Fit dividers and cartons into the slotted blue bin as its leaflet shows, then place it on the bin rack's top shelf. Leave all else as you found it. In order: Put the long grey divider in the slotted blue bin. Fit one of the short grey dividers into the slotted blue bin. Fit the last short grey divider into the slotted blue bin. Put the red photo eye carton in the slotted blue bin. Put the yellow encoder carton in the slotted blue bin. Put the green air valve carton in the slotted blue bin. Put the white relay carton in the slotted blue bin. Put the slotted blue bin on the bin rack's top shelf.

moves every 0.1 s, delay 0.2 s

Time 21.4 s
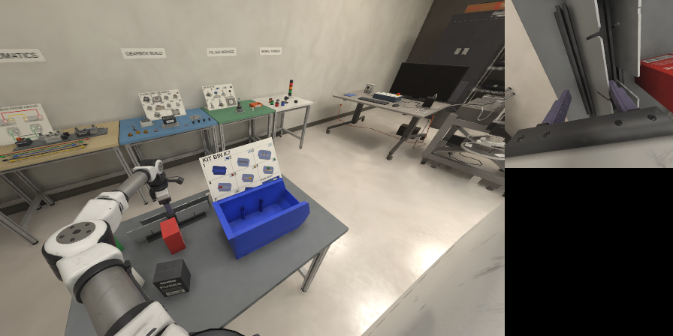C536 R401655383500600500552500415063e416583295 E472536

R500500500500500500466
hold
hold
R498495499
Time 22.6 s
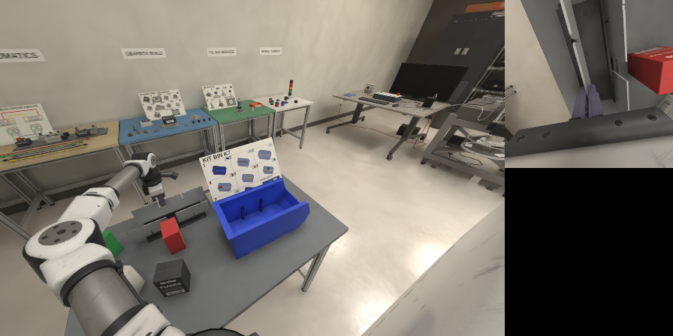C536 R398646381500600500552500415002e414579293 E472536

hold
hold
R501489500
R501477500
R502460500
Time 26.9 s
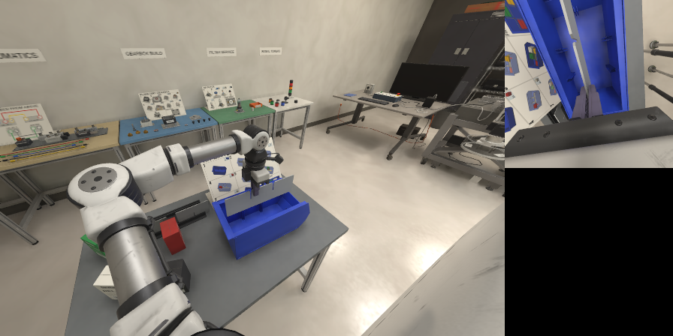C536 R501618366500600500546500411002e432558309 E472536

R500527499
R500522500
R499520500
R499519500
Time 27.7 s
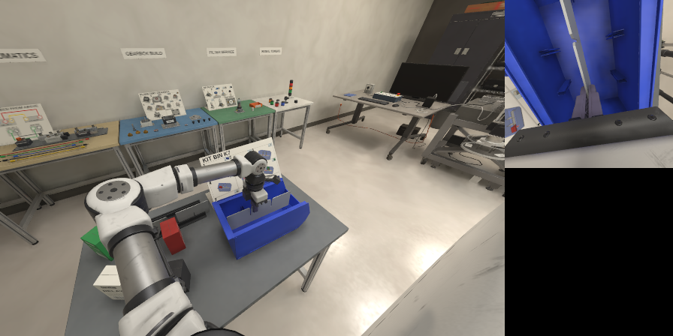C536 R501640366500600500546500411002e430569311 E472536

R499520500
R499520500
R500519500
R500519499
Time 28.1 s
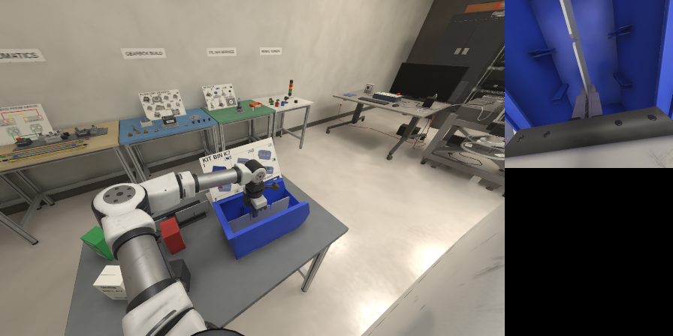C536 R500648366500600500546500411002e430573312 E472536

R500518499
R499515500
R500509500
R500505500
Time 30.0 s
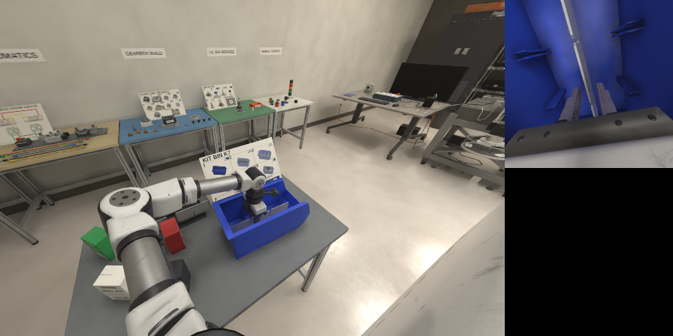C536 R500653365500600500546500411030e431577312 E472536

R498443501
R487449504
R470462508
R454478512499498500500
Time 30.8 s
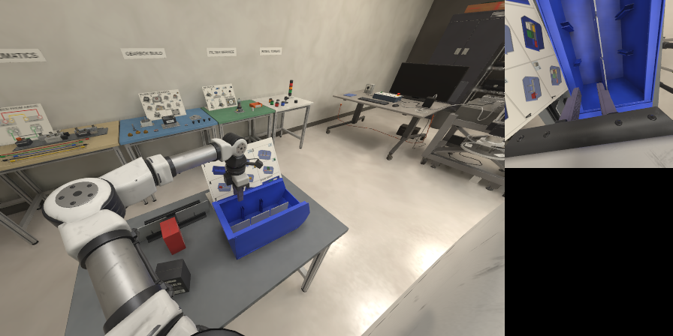C536 R481624370500600500548500412030e425562303 E472536

R443509514
R444514514500498501500
R445519514500498501500
R450523513
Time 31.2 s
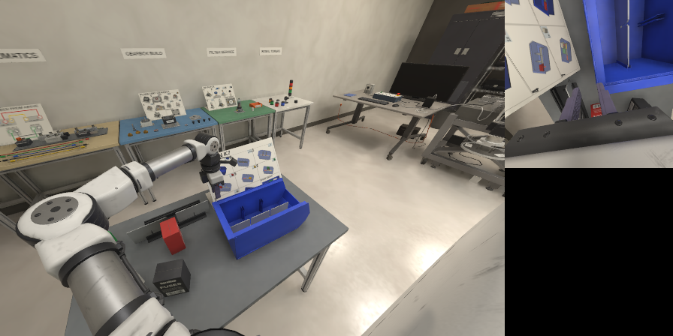C536 R458627376501600500550500413030e419566297 E472536

R454526512500499500500
R462524510
R472518507501499501500
R484510504501499501500
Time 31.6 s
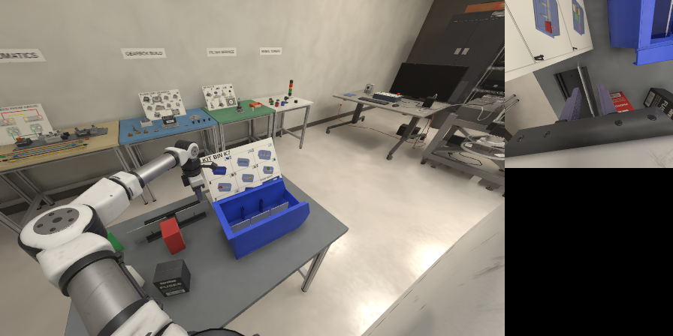C536 R438636381501600499551499414030e416572295 E472536

R493504502
hold
hold
hold
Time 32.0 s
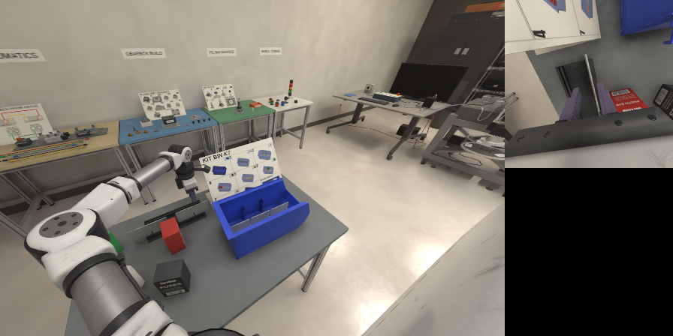C536 R432640383500600500552500415030e416575295 E472536

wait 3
R501510499
R501520498
R500528498
R500529499
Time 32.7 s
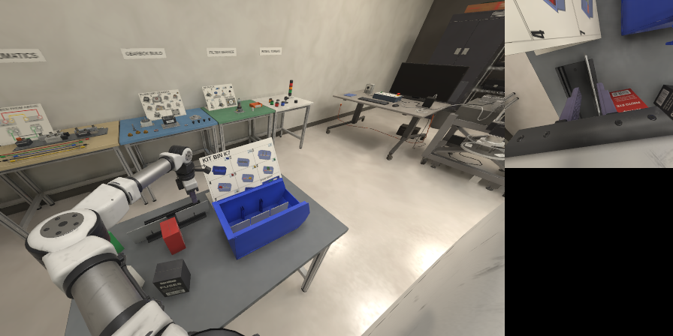C536 R433642383500600500552500415030e416575295 E472536

R500526500
R500520500
R500512500
hold
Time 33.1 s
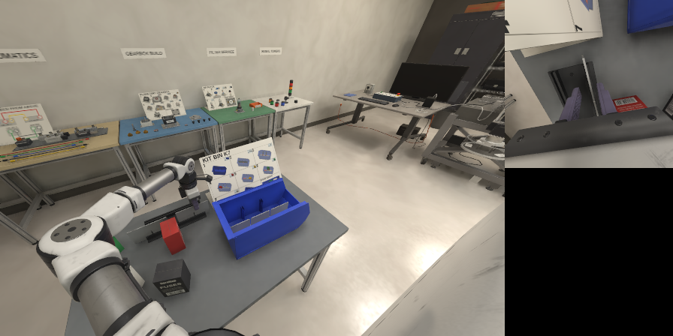C536 R433653383500600500552500415030e416581295 E472536

hold
R500500500500500500470
hold
hold
hold
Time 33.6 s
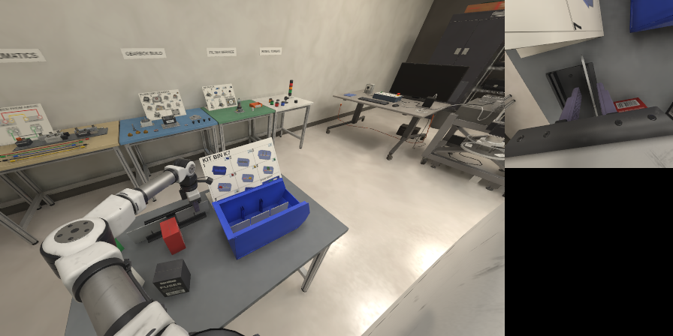C536 R433655383500600500552500415030e416582296 E472536

hold
hold
R501498499
R501490499
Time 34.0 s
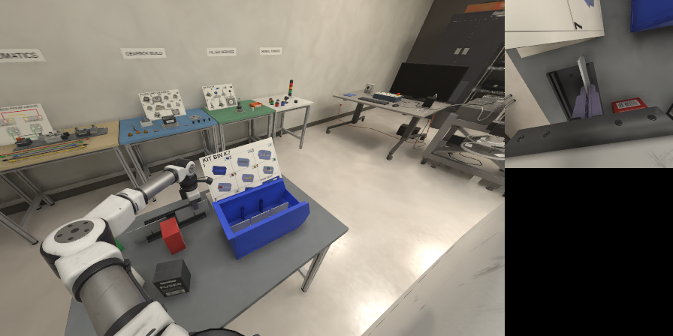C536 R433655383500600500552500415002e416582296 E472536

R501478499
R500463500
R500453500
R502446500500499500500
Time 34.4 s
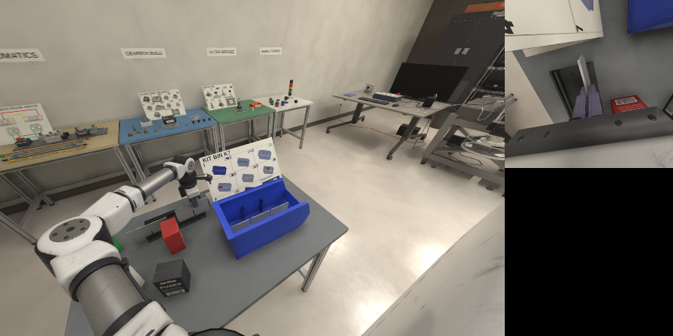C536 R433650383500600500552500415002e416580295 E472536

R506445500500497500500
R518448499500492500500
R531456499499487500500
R540466498499483500500
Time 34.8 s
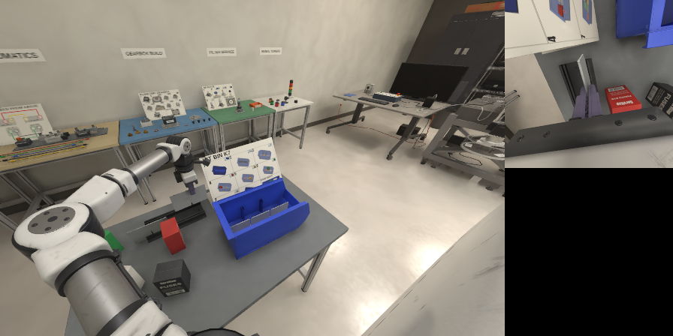C536 R434628382500600500555500416002e416570294 E472536

R544473499500481500500
R545478498500480500500e511488509
R546481498500480499500e512490511
R545486498500480499500e513489511
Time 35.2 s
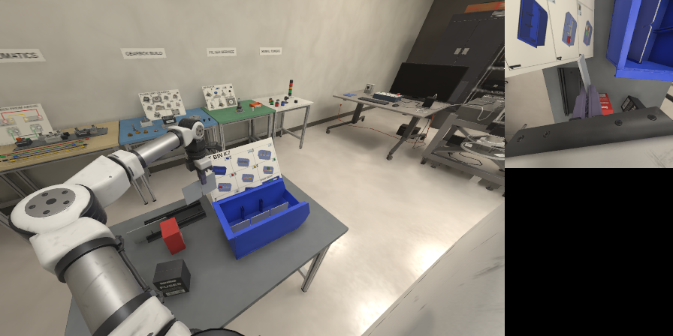C536 R450615382499600500573501432002e420561297 E472536

R545490498500481500500
R545494498500481500500
R546497498500480500500
R545499498500480499500
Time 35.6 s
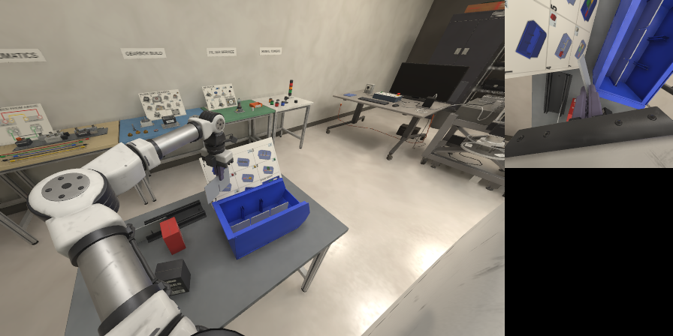C536 R469610381500600500589500454002e425556301 E472536

R545500497500480499500
R545500497500480500500e518503518
R546500498500480500500e519507520
R546500498500481500500e521504519
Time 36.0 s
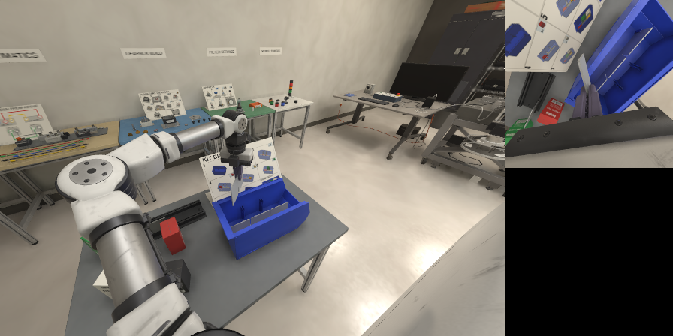C536 R487609380500600500598500481002e432553307 E472536

R545500498500481500500
R543500497500481500500
R538500498500483499500
R529500499500487499500
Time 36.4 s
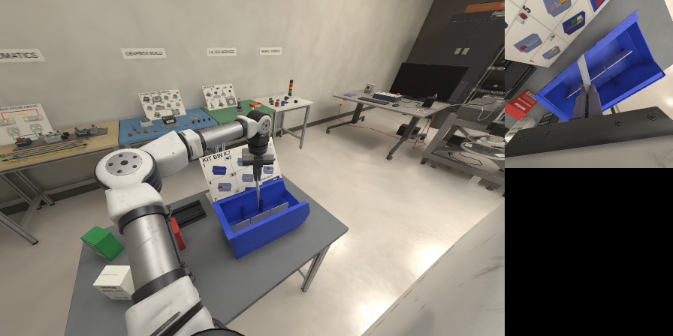C536 R505609379500600500600500508002e441554314 E472536

R519500499500491500500
R510499500
hold
hold
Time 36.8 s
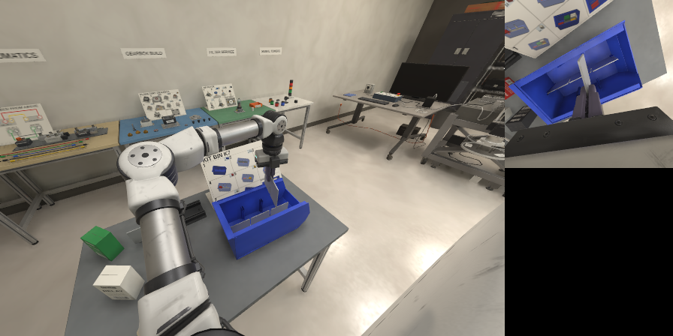C536 R516609378500600500597500525002e449552318 E472536

hold
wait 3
R501509499499500500500
R501519499499499501500
R501528500499496501500
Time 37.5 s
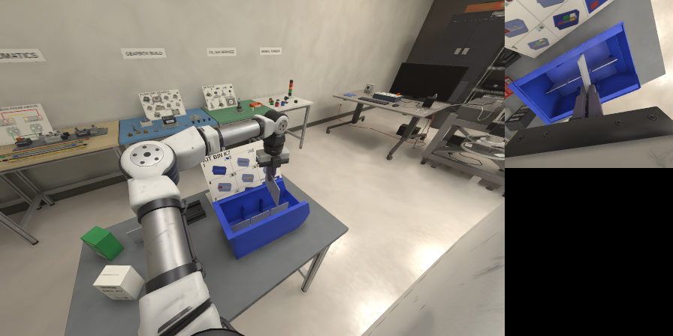C536 R516609379500600500597500525002e449552319 E472536

R499529500500491500500
R499525499500487500500
R498519499500486500500
R499517499500489500500
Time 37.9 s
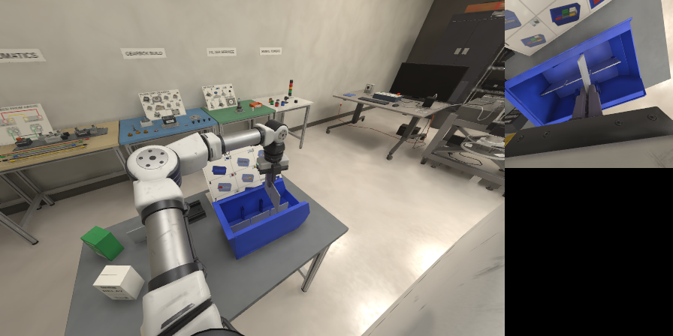C536 R517619378499600499595501530002e449556320 E472536

R498517499500492500500
R499518500
R499519500
R501521500
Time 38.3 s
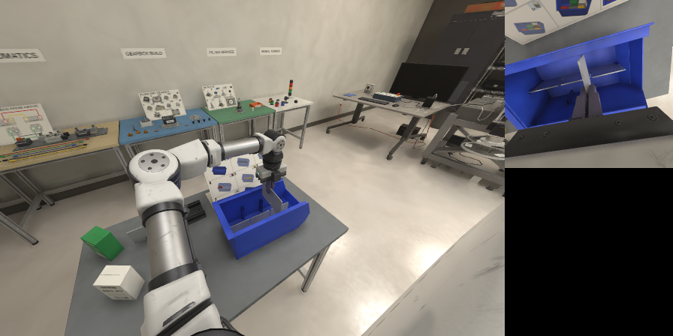C536 R516626378499600499589501545002e449558321 E472536

R501520500
R500518500
R500515500
R500509500
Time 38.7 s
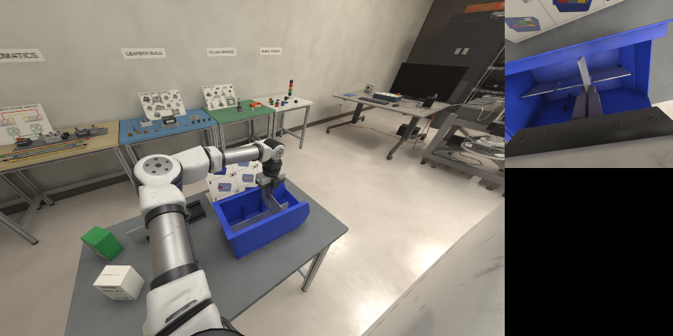C536 R516634378499600499589501546002e448562322 E472536

hold
hold
R500507499
R500515500
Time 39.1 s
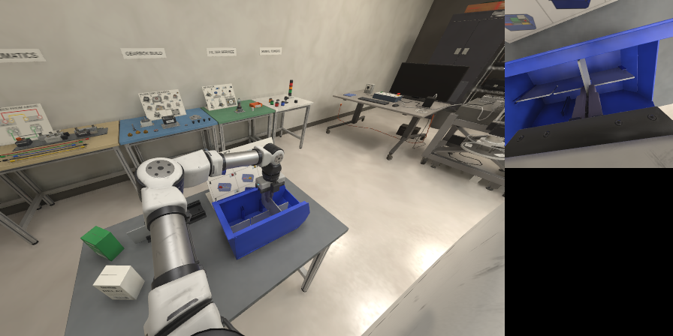C536 R516638378500600499589501546002e448564322 E472536

R500524500
R499527500
R500529499
R500527499
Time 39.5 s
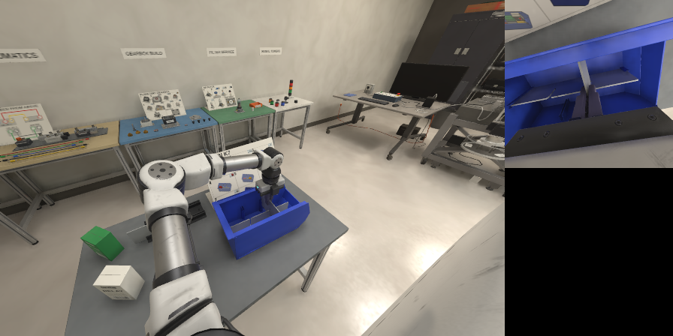C536 R516644378500600499589501546002e448566323 E472536

R500522500
R499516500
R499508500
hold
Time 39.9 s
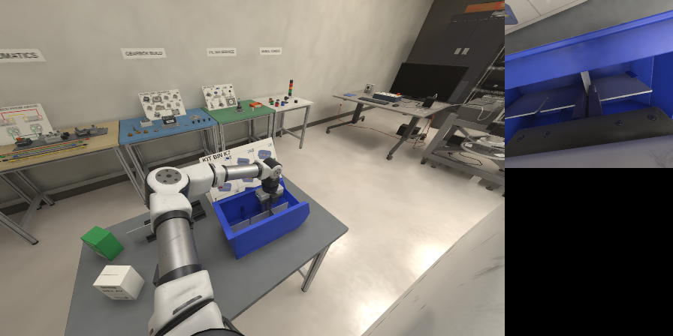C536 R516654378500600499589501546002e449572324 E472536

hold
R500503499499500500528
hold
hold
hold
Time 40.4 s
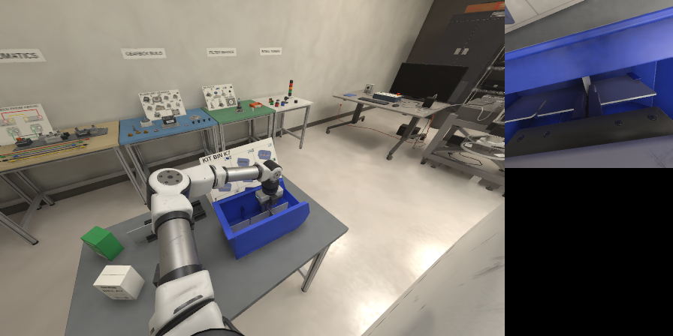C536 R516656378500600500589501546002e449573325 E472536

R500501500
hold
R500498500
R500490500
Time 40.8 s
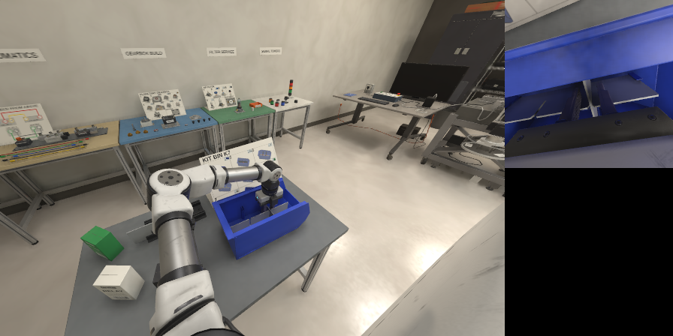C536 R516657378500600499589501546030e449573325 E472536

R500480500
R499465500
R500454501
R499446501
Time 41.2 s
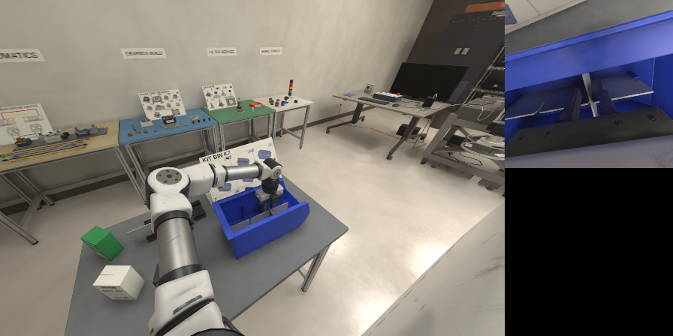C536 R516653378499600499589501546030e449571324 E472536

R496446500500502500500
R482454497500507500500
R466466495500512500500
R453483493500516500500
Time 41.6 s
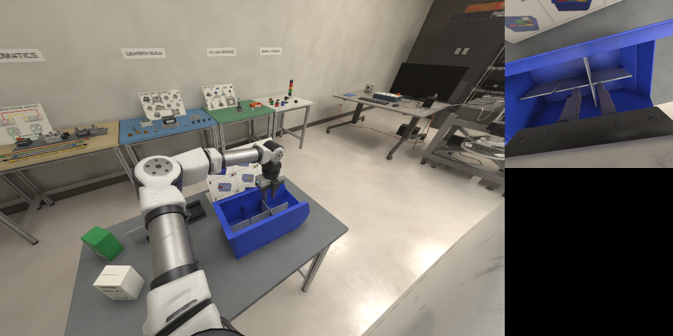C536 R515633378499600499589501545030e448561321 E472536

R447495492500518500500
R445502492500519500500
R445502492499519500500
R445502491499520500500
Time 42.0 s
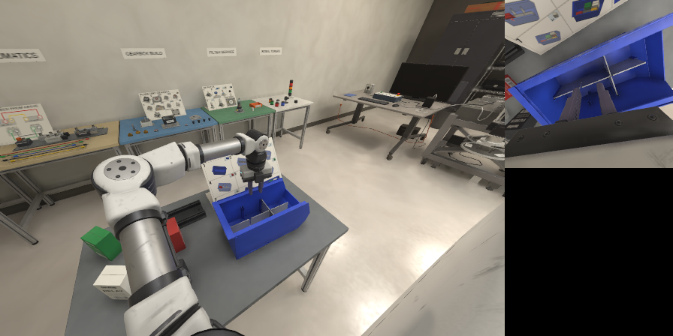C536 R499624375499600500596501526030e436557312 E472536

R445502492500520500500
R444503492500519500500
R444503492500519500500
R445503491500519500500
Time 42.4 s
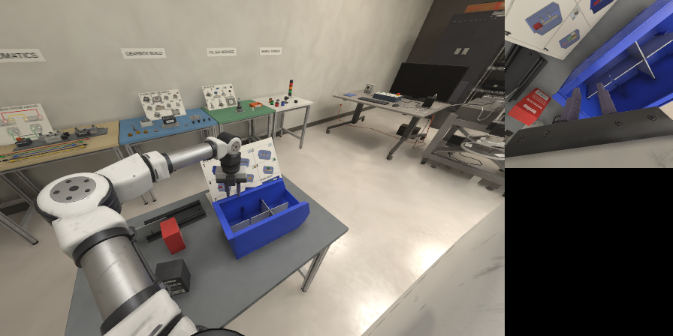C536 R476625372500600500600500499030e424559300 E472536

R445504491500520500500
R445506492500520500500
R445508492500520500500
R445511492500519500500
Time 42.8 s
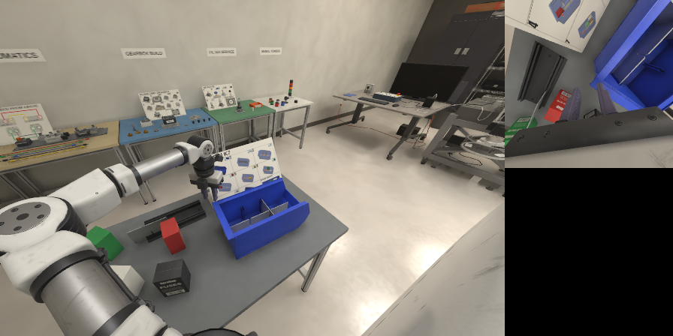C536 R454626369500600500596500472030e414562289 E472536

R445513491500519500500
R445514491500519500500
R445514491500519501500
R445515492500519501500
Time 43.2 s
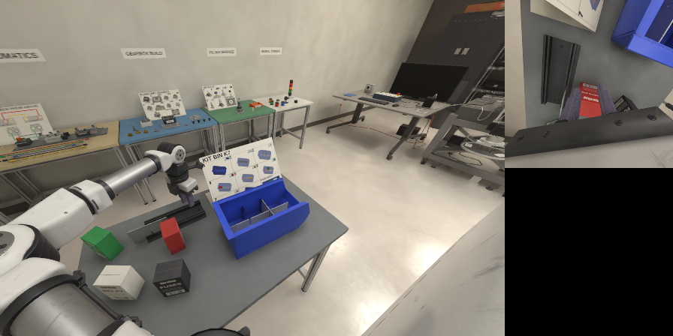C536 R432630365500600500585500447030e408567279 E472536

R446515492500519500500
R449514492500518500500
R454513492500517500500
R465510494501513500500
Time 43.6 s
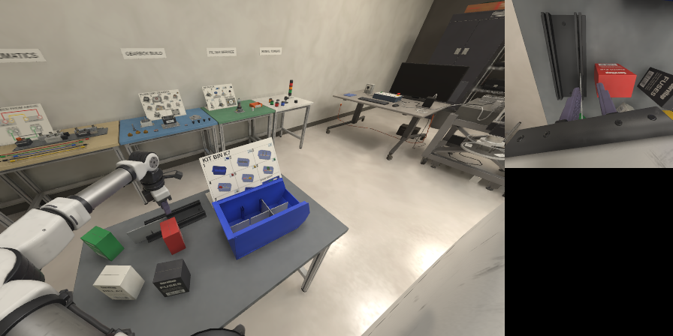C536 R410636362500600500568500427030e405572273 E472536

R477507496501509500500
R489502499500504501500
hold
hold
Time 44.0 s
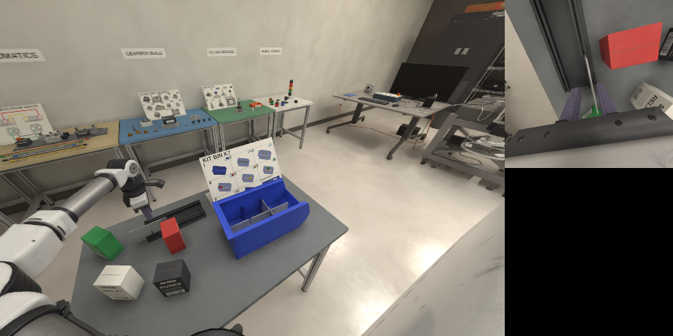C536 R395640359501600500553500415030e404576270 E472536

hold
hold
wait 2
R500510499
R500521499
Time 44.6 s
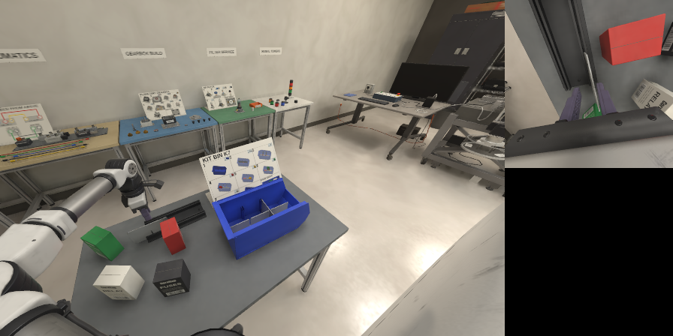C536 R394640359500600500553500415030e404576271 E472536

R500529498
R501528499
R501525499
R501520500
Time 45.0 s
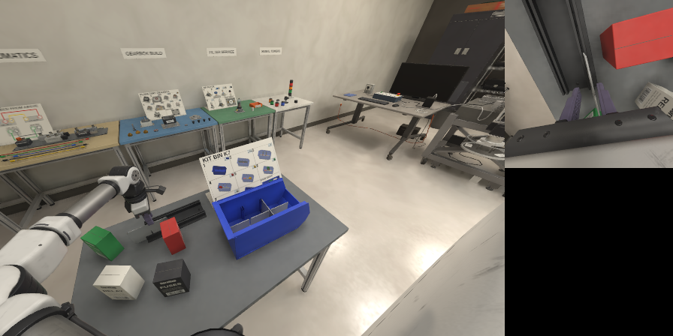C536 R394648359500600500553500415030e404579270 E472536

R500512500
hold
hold
R500499500500500500470
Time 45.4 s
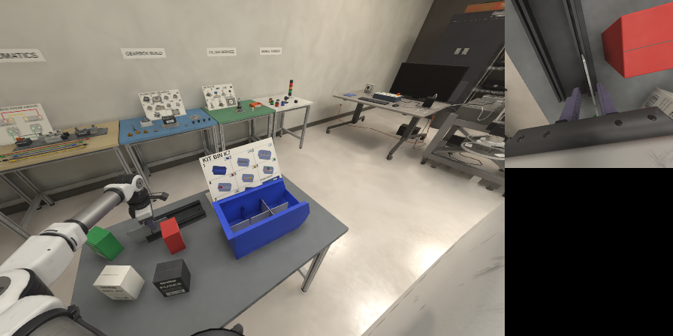C536 R394655359500600500553500415030e404583271 E472536

hold
hold
hold
hold
hold
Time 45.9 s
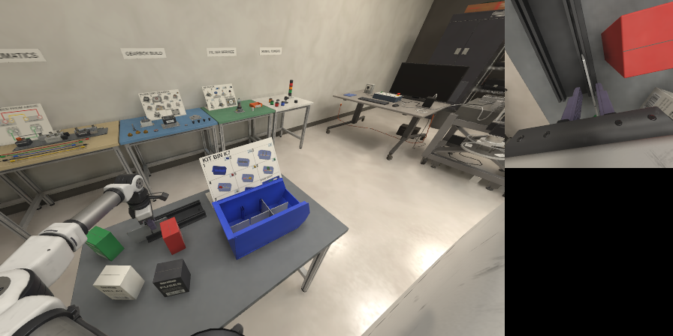C536 R394655359500600500553500415019e404583271 E472536

R500499500
R500491500
R500480500
R500465500
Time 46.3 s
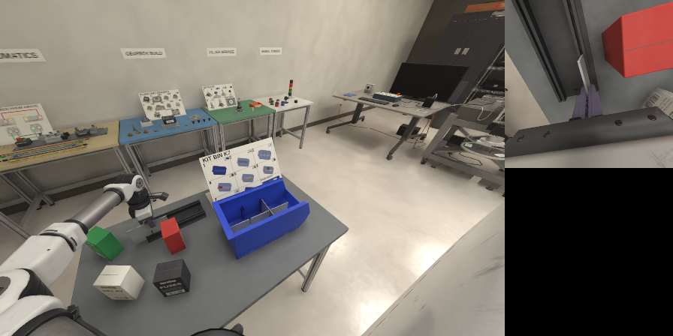C536 R394655359500600500552500415002e404583271 E472536

R501454500
R507448501500498500500
R515449501500495500500
R528456502500490500500e503479500
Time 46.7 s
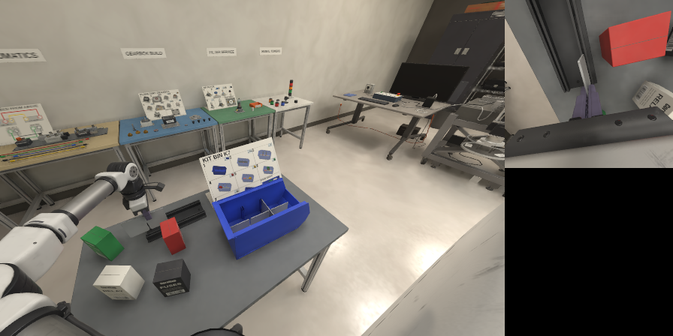C536 R394640359500600500553500415002e404577270 E472536

R539464503500485500500
R548473504500482499500
R552478505500481499500
R553482505499481499500
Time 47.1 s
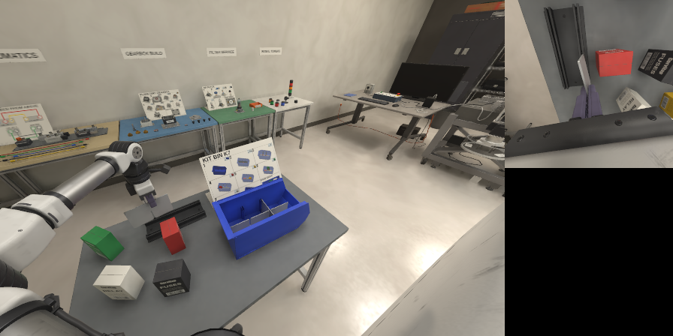C536 R407623360499600500566501424002e405568270 E472536

R553483505499481500500
R553484504500481500500
R554485504500481500500
R553487504500480499500
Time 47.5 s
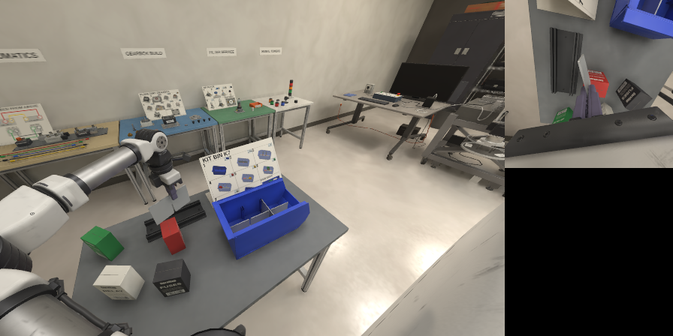C536 R428616362500600500583500444002e408561274 E472536

R553488505500480499500
R553491505500481499500e512494521
R553493504500481500500e512502525
R553496504500481500500e513501525
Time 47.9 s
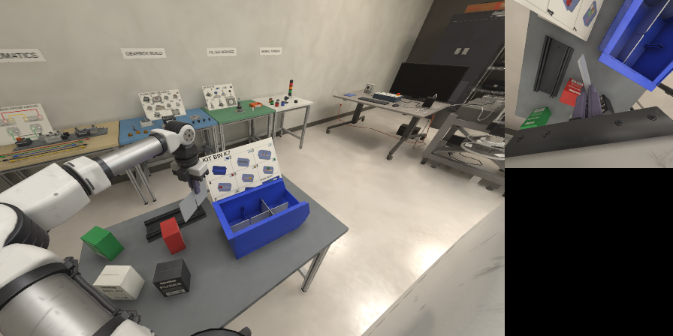C536 R450611363500600500595500469002e413554280 E472536

R553498504500481500500
R553499504500481500500e518499528
R552500504500480500500e519505530
R550500504500481499500e520504528
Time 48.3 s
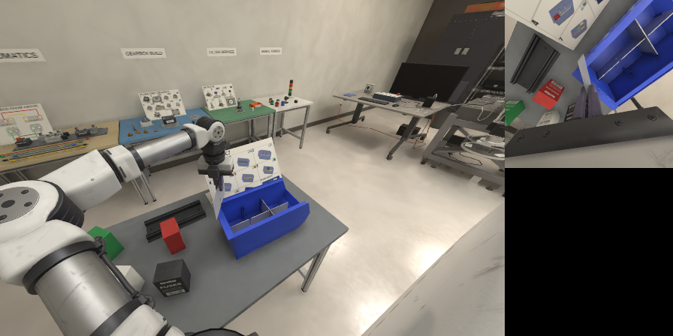C536 R471609365500600500600500495002e419553290 E472536

R545500504500484499500
R534500503500488500500
R522500502500492500500
R511500501
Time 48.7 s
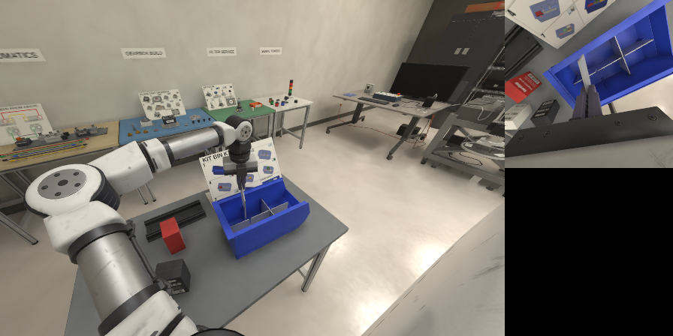C536 R490609366500600500598500519002e427554301 E472536

R504500500500498499500
hold
R500499500500500500500
hold
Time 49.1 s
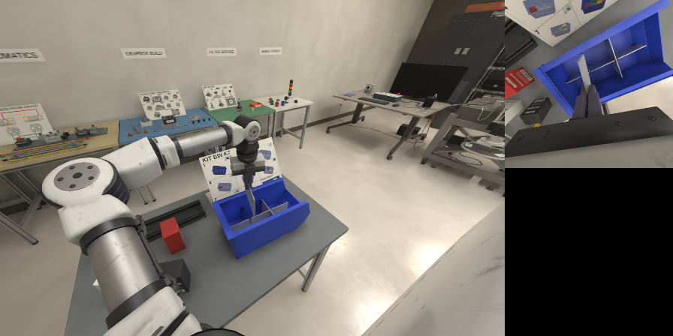C536 R494609367500600500597500525002e430553304 E472536

hold
hold
R500509500
R500519499500499501500
R499528499499496501500
